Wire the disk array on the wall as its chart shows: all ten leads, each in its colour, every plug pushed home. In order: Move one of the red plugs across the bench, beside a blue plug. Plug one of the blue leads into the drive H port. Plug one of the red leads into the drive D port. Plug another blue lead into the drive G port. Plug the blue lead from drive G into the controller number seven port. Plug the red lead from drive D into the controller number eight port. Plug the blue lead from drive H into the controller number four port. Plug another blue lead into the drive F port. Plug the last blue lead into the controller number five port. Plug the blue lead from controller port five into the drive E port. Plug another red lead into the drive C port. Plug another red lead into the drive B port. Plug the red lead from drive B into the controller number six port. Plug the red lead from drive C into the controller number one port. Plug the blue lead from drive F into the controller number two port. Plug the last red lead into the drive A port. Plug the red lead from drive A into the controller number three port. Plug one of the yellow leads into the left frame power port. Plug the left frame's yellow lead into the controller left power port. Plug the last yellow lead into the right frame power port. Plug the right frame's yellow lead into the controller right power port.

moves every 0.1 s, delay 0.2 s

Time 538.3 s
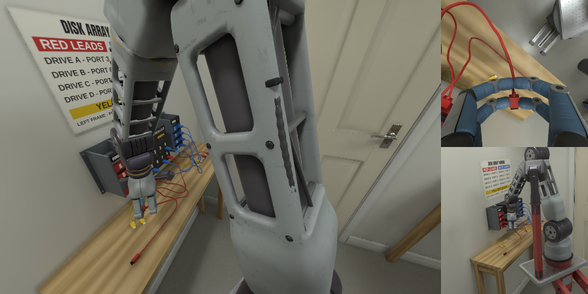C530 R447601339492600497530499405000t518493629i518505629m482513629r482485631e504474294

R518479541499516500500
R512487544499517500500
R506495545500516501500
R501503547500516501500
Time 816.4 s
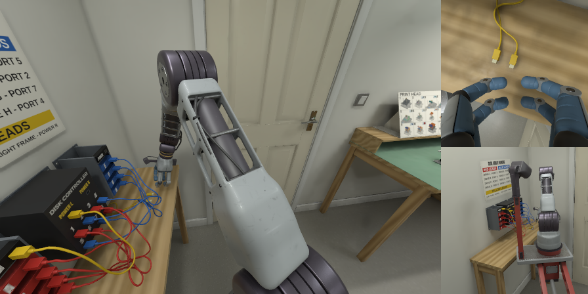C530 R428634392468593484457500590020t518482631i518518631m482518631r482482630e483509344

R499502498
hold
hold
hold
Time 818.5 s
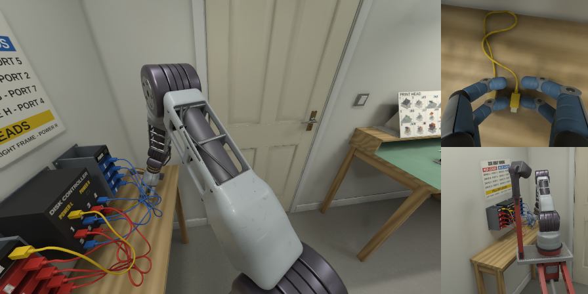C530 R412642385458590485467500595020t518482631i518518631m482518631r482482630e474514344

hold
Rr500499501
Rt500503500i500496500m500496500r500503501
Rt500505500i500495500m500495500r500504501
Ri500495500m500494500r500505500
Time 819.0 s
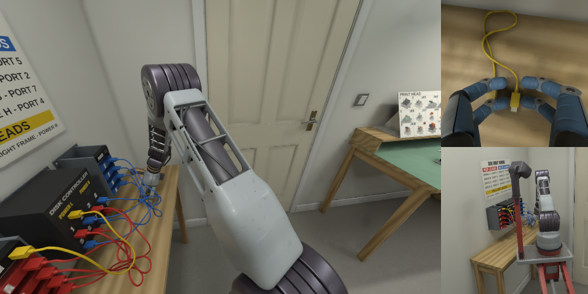C530 R412642385458590485467500595020t518482631i518518631m482517631r482483630e474514344

Rt500504500i500496500r500505500
Rt500500499i500498498m500497498r500503498
Rt500505496i500490494m500489493r500511493
Rt500510492i500482487m500480486r500520486
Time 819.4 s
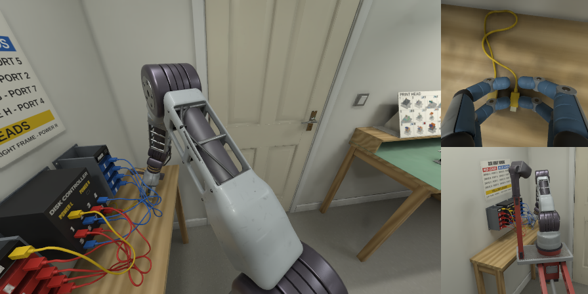C530 R412642385458590485467500595009t518487631i518512631m482513632r482485631e474514344

Rt500514490i500478484m500475481r500525482
Rt500510494i500485490r500525483
Rt500505498i500490494m500479486r500521487
R501500502t500501500i500495497m500485491r500515492
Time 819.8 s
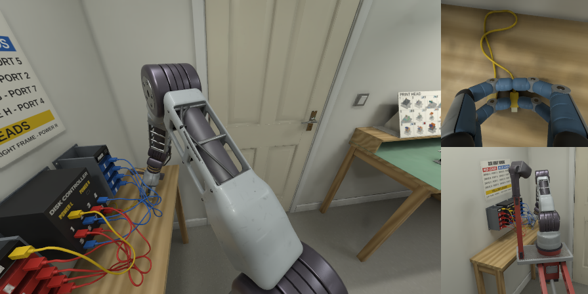C530 R412642385458590485467500595000t518493626i518504626m482512630r482486629e474514344

R504497507501499499500t500495504i500508504m500499500r500503501
R508494515502498496500r500504501
R513493523504496491500t500497503i500507504m500498500
R515499526506495486500
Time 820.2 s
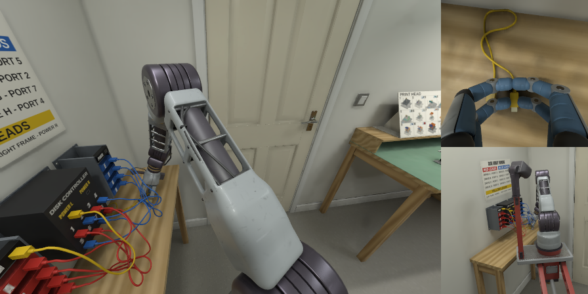C530 R413641387460590485467500594001t518490629i518507628m482512631r482487631e475514344

R514506524508496481500r500504499
R509510517507497482500m500497499
R504509509506498488500t500501500i500499500r500504498
R501506503503499494500m500496498
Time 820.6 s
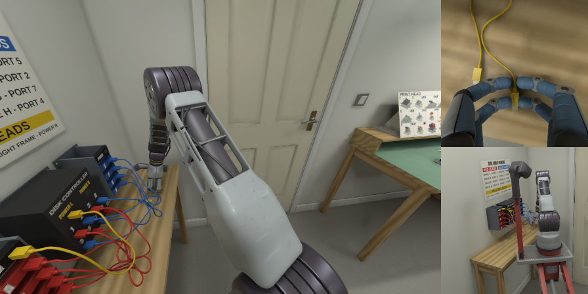C530 R420642397480598491461500592008t518488631i518511630m482513632r482488632e473518345

R501505501r500505498
R501504500500500499500m500496499
Rr500506498
Rm500495499
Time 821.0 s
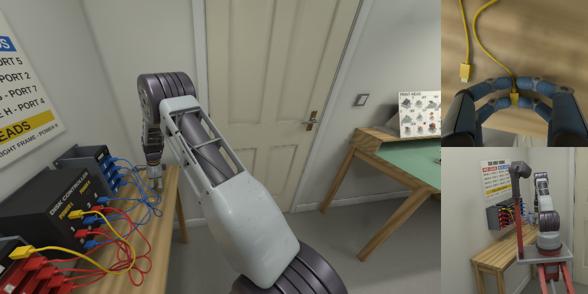C530 R420643398489599495460500592006t518489631i518511630m482513631r482487631e471519345

Rr500507498
hold
hold
R500500500500500500500m500494498r500508498
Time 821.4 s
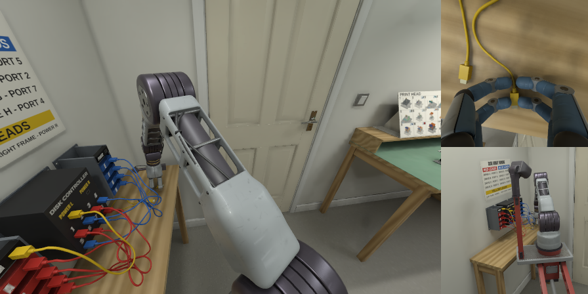C530 R420643398489599495460500592006t518489631i518511630m482513631r482487631e471519345

hold
Rm500493498r500508497
Rm500493497
R500500500500500500500r500508496
Rm500492497
Rm500492496
Rr500509495
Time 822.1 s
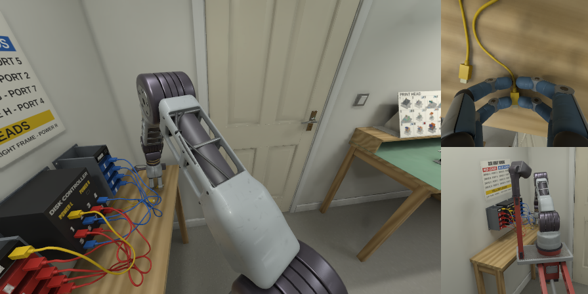C530 R420643398489599496460500592006t518489631i518511630m482513632r482488632e471519344

hold
R500502499t500497500i500504500m500495495r500505495
R500504499t500493500i500507500m500499495r500501495
R500505499m500500496r500500495
R500503499m500500497r500499497
R499501499501500497500m500501499r500499499
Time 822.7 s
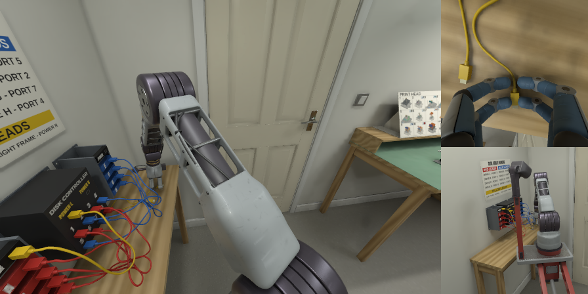C530 R420644398489599496460500592015t518484631i518515630m482514629r482487629e471519345

R498500499503500493500m500502501r500498500
R497502499505500490500m500503502r500497502
R497503499506500487500m500503503r500496503
R497504499505501488500
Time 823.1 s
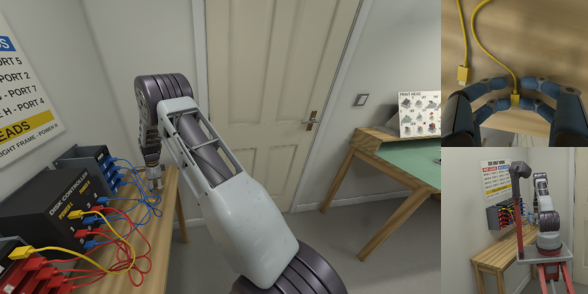C530 R420644398496600498460500592020t518482631i518517630m482515628r482486627e468520343

R498504500503501493500
R500503501502500497500
Rm500501500
Ri500501501
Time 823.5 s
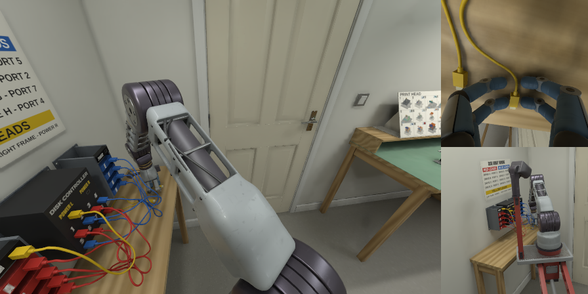C530 R420646398509600504461500592019t518482630i518517630m482517630r482482630e463523341

Rt500500501
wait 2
Rt500503501i500497501m500497501r500503501
R500501500t500505500i500496500m500495500r500504500
Ri500495500m500495500r500505500
Rt500503500i500495500m500495500r500505500
